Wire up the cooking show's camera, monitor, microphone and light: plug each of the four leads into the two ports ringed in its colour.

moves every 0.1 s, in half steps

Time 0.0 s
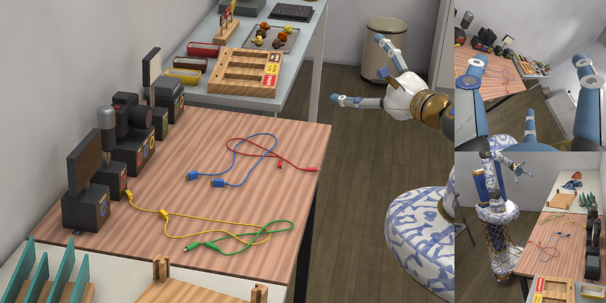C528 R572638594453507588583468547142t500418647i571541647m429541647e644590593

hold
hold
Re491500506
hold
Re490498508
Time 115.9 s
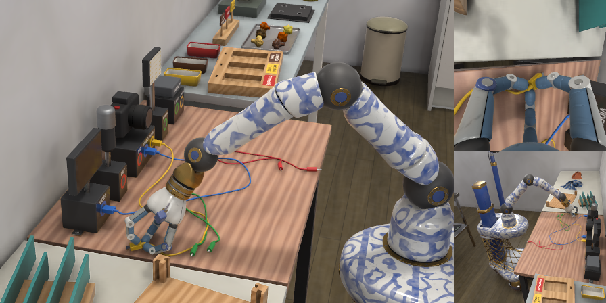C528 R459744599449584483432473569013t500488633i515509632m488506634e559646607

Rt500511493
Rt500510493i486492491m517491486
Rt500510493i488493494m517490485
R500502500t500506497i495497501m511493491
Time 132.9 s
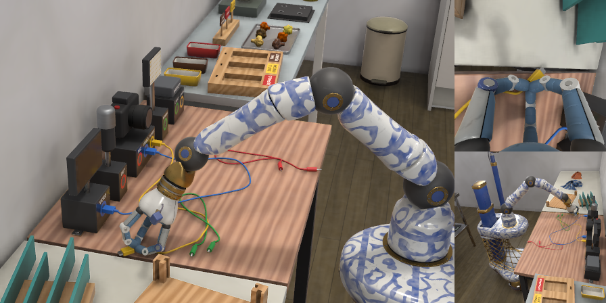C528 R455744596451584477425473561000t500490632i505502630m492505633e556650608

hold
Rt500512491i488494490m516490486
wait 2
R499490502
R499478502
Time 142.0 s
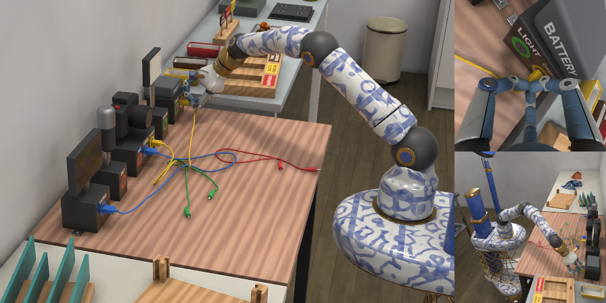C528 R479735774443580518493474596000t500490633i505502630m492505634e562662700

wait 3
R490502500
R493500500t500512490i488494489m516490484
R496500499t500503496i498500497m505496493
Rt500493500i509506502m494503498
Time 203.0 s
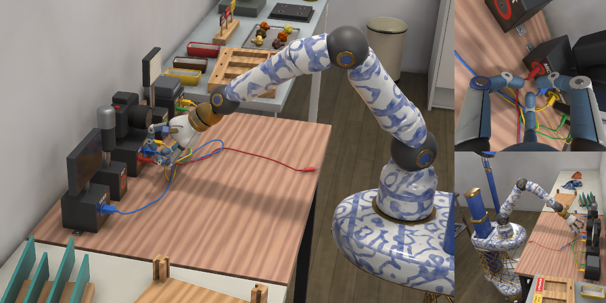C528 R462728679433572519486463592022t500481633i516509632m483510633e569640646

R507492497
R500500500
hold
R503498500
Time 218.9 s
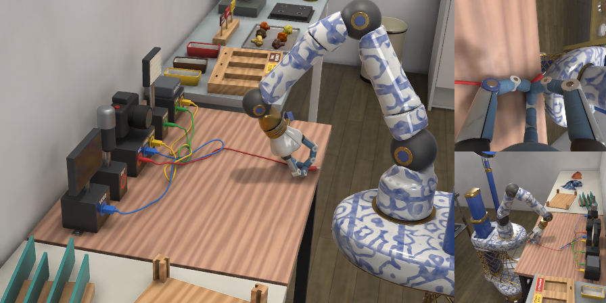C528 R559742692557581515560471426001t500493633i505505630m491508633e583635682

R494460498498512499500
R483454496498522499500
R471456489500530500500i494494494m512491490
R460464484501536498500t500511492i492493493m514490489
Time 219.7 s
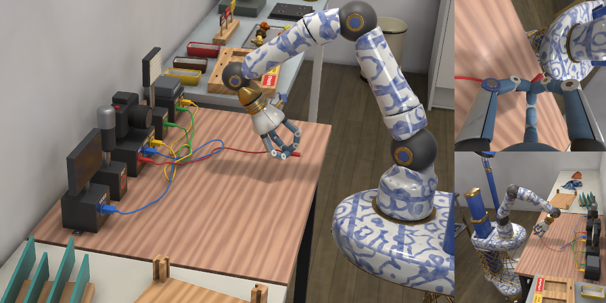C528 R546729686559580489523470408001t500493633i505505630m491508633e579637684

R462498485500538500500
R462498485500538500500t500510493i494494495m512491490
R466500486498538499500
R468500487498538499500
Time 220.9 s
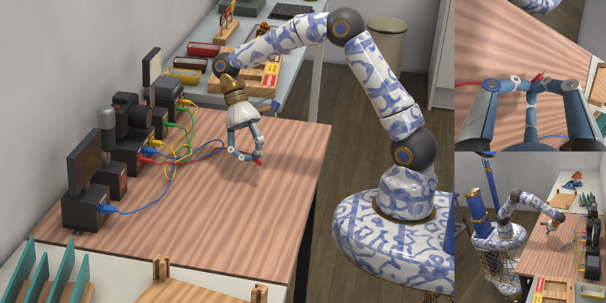C528 R523728676531579447445469422001t500493633i505505630m491508633e574642689

R472498488497538500500
R472498488499538502500
R472498488499538502500t500511492i493493493m513490489
R472500488499538502500i494494494m512491490
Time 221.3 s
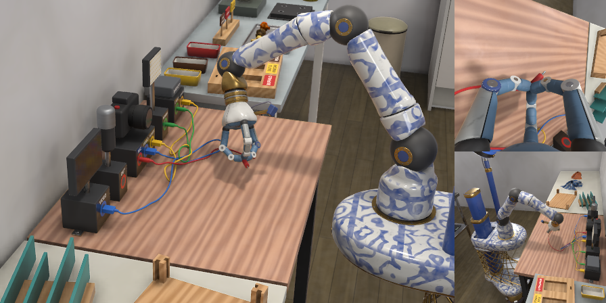C528 R517728673514578439426468441001t500493633i505505630m491508633e576641689

R472500488499538502500
R473498486499538502500
R475498487499538502500
R474498489499538502500i493493493m513490489
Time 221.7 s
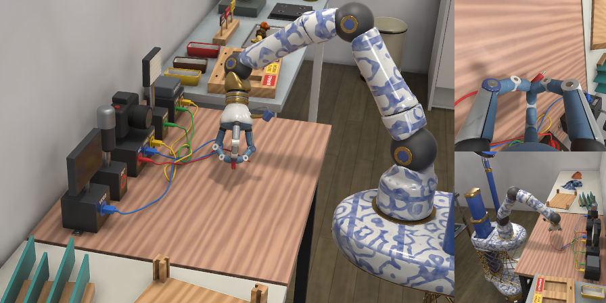C528 R510728670496578437412467465001t500494633i505505630m491508633e580638687

R472498488499538502500
R473498486500538500500i494494494m512491490
R473500486500538500500i493493494m513490489
R472498485499538502500i494494494m512491490
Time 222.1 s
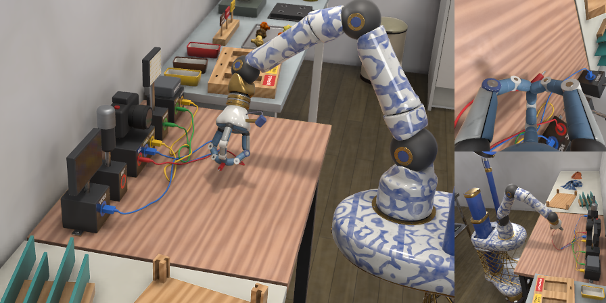C528 R504728668479578441406468491001t500494634i505505630m491508633e582635683

R472498485499538502500i493493493m513490489
R472498485499540502500t500512491i492492492m514489488
R472500485499538502500t500513490i490492491m516488486
R472498485499538502500t500512491i491493492m514489488
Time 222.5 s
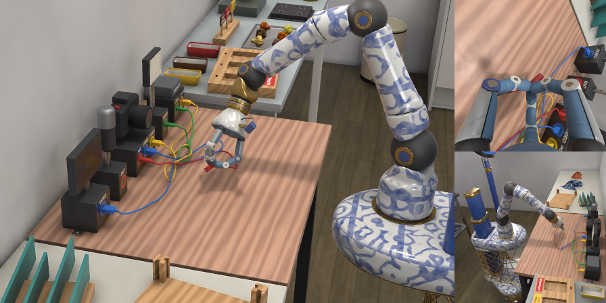C528 R497728665462577449407467519001t500494634i505505630m491507634e585633679

R470498484499538502500t500513490i490492491m516488486
R470498484500538503500t500514489i489491490m516488485
R468498483500538503500
R468498483500538500500
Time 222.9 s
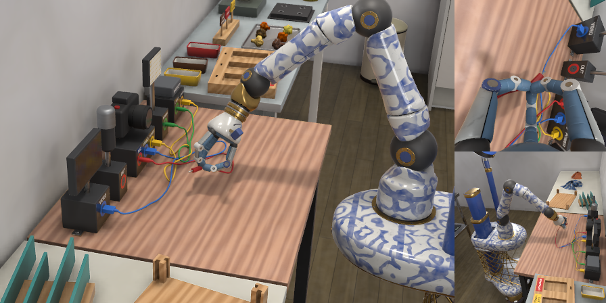C528 R490728662448576461417466544001t500493634i504505630m491507634e586631674

R467498481500538500500
R465498480500538503500m517488485
R464498482500538503500t500513490i491492491m515489486
R464498482500538500500t500514489i489491490m517488485
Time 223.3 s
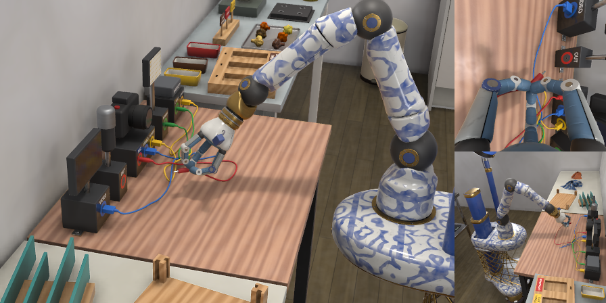C528 R482728658439576477433466566001t500493634i504505630m491507634e585630669

R461500480500538500500
R461498480500536503500
R475498487500522503500
hold
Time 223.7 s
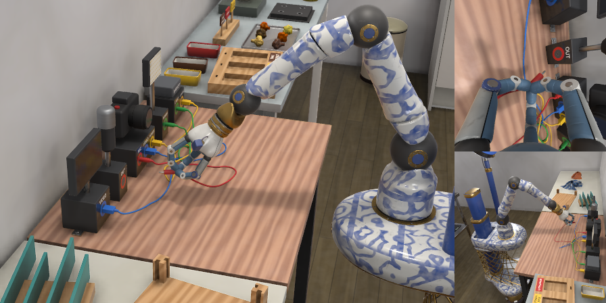C528 R474728655435576492450466580000t500493634i504505631m491507634e581632658

Rt500513490i491492491m515489486
Rt500511492i493494494m513491489
hold
hold
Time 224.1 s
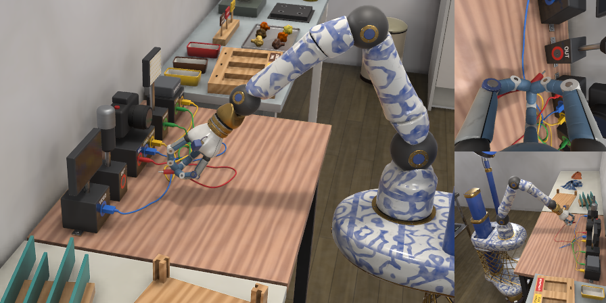C528 R474728655435576492450466580001t500493634i504505631m491507634e581632657

hold
R480502491500516500500
R457506482500532500500
R444508472500538500500t500512491i493493492m513490488
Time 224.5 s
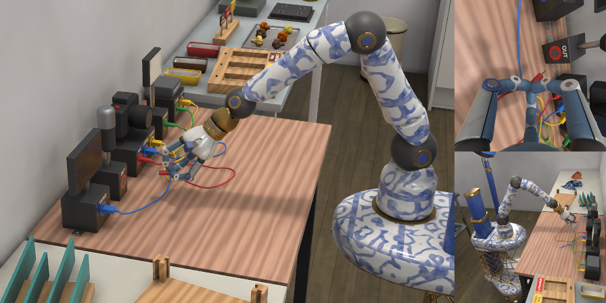C528 R470729653435576499459466585001t500493634i504505631m491507634e577634648

R440508477502538501500t500513490i491492491m515489487
R442512481503532502500t500514489i490491490m516488485
R449518486502522504500i489491489m517488484
R462522495500512503500
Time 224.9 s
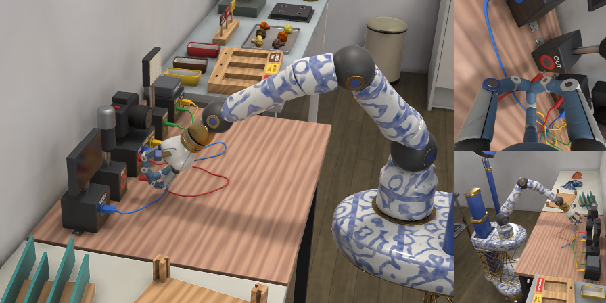C528 R458731650436576514479465591000t500493634i504505631m491507634e569646627

R474524502
R486514502t500513490i491492491m515489487
Rt500511492i493493493m513490489
hold
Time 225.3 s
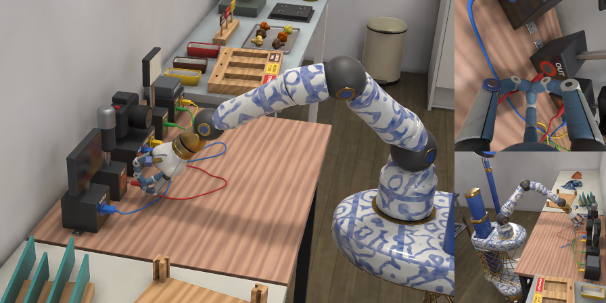C528 R454735650436575516481465592000t500493634i504505631m491507634e565650626

hold
hold
hold
hold
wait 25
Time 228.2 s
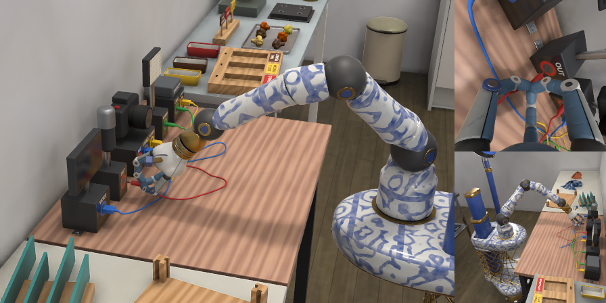C528 R454735650436575516481465592000t500493634i504505631m491507634e565649626

R496502502500502500500t500512491i492493492m514490488
R489504505501504498500t500513490i491492491m515489487
R487502505
R488500504500500500500
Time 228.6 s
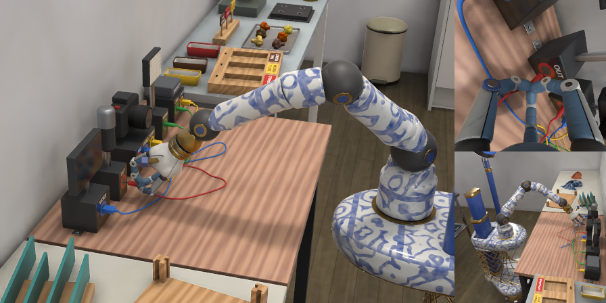C528 R452735651437576517482465592000t500493634i504505631m491507634e564652625

R490500503
R492502501
R493502503t500514489i490492490m516489485
Rt500515488i489491489m518488484
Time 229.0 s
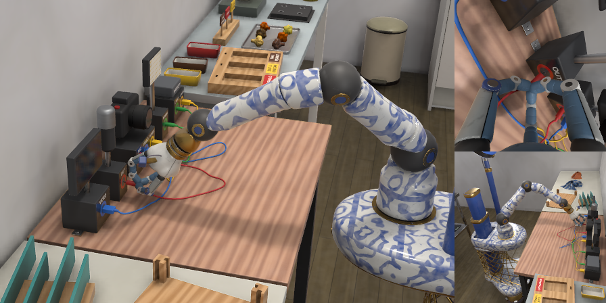C528 R451736651437576517482465592000t500493634i504505630m491507634e563652625

Rt500516487i487490487m519487482
R497500500t500517486i486489486m520486480
hold
hold
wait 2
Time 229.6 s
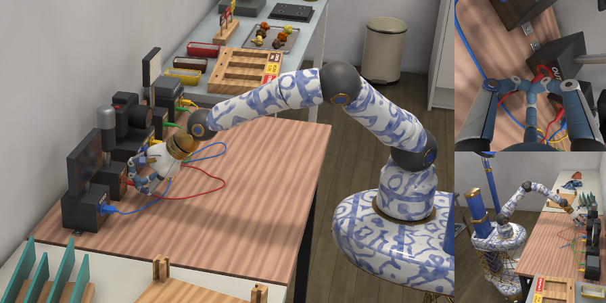C528 R451735651437576517482465592000t500494634i504505630m491508634e563653625

hold
hold
hold
hold
hold
Rt500515488i489491489m517488484
Rt500513490i491492491m515489486
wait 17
R496500502
R493500503
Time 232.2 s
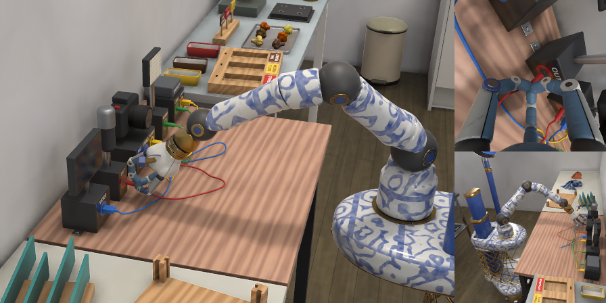C528 R451735651437576517482465592000t500494634i504505630m491507634e562653625

R490500503m516488486
R487500505t500515488i489491489m518488484
R484500506t500517487i487490487m519487482
R484502506t500517486i487489486m520486480
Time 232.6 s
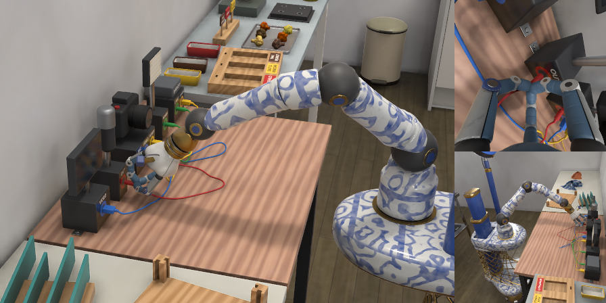C528 R450735651437576517482465592000t500494634i504505630m491507634e562653625

R481502506
R481504506
Rm520486481
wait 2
R489502505t500515488i489491488m518488483
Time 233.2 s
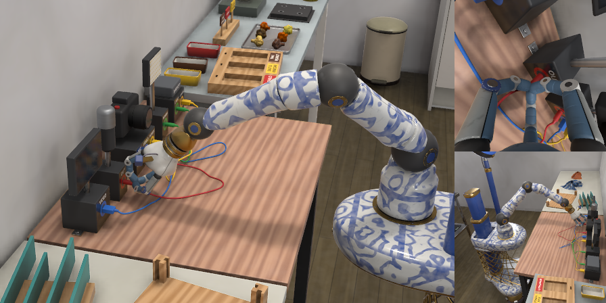C528 R449735652437576517482465592000t500493634i504505630m491507634e561654626

R495500504t500505494i498496496m509493491
Rt500492498i509502501m497500497
R496500502t500488499i512505503m493503499
R500500500t500488501m492504501
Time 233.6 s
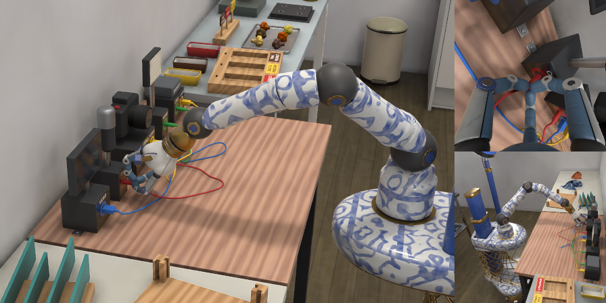C528 R449735652437576517482465592009t500486632i510506630m489507631e561654626

Rt500493501i507504503
R504498498t500499500i505503501m498501500
R506496499i505503502
R511488498i504502501
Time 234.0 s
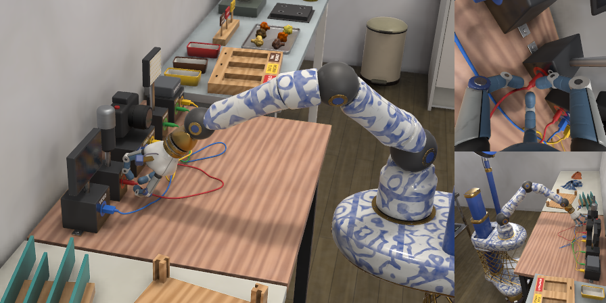C528 R450735652437576517482465592022t500481633i516510632m484510632e562653626

R514478498i501500500
R521468495i499499500
R525466496
R518476495
